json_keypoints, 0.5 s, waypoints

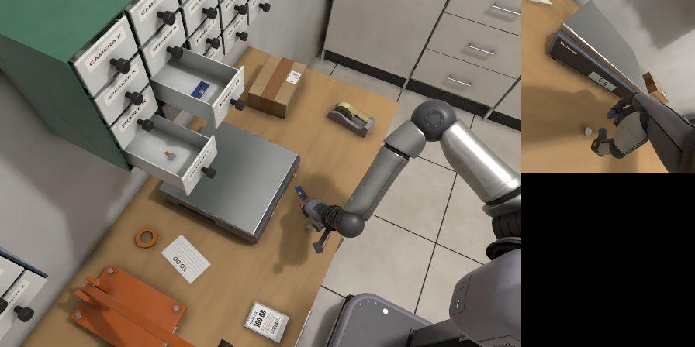R 481 -92 44, 1 -1 -100, 88 -48 2, 11, tips 14 21 89, 15 54 90, 5 37 61, -9 34 54. Camera 430 341 1052, 22 -44 -87, -89 -46 1
{"arm": {"points": [479.4, -91.2, 164.2, 467.3, -84.7, 44.0, 494.8, -99.6, 44.5], "thumb": [14.2, 21.5, 89.4], "index": [15.1, 54.0, 89.5], "middle": [5.0, 36.7, 61.1], "ring": [-8.6, 33.7, 54.1]}}

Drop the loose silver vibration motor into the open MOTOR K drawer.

{"arm": {"points": [479.9, -91.0, 161.9, 465.3, -82.7, 41.6, 497.9, -100.4, 42.1], "thumb": [13.8, 18.8, 90.6], "index": [14.1, 60.4, 91.4], "middle": [5.1, 36.7, 62.1], "ring": [-8.6, 33.7, 55.8]}}
